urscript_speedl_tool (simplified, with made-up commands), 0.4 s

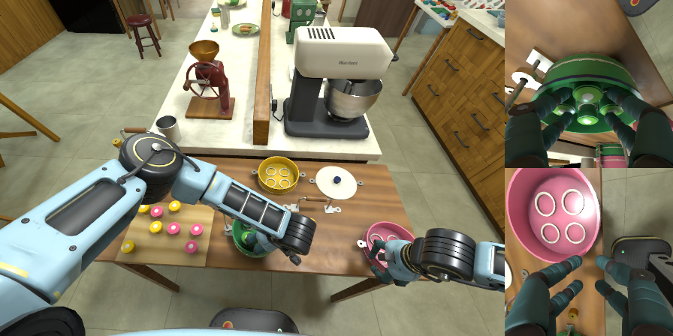R 336 600 143, 2 98 17, -12 17 -98, 15, tips 19 -16 131, 19 16 131, -19 16 131, -19 -16 131. L 26 631 232, -29 90 33, -75 0 -66, 44, tips 19 30 131, 19 -30 131, -19 -29 131, -19 29 131. Base. Head 4 53. Camera 683, 0 80 61, 100 0 0

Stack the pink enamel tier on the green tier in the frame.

right: speedl(in_tool([0.093, 0.011, 0.001, 0.00, -0.02, -0.05]), a=5)
right: rq_move(219)
right: set_thumb([0.000, 0.000, 0.000])
right: set_index([0.000, 0.000, 0.000])
right: set_middle([0.000, 0.000, 0.000])
right: set_ring([0.000, 0.000, 0.000])
left: speedl(in_tool([-0.042, 0.000, -0.089, 0.00, 0.00, 0.00]), a=5)
left: rq_move(155)
left: set_thumb([0.000, 0.000, 0.000])
left: set_index([0.000, 0.000, 0.000])
left: set_middle([0.000, 0.000, 0.000])
left: set_ring([0.000, 0.000, 0.000])
set_base([0.000, 0.000, 0.000])
set_head([0.00, 0.00])
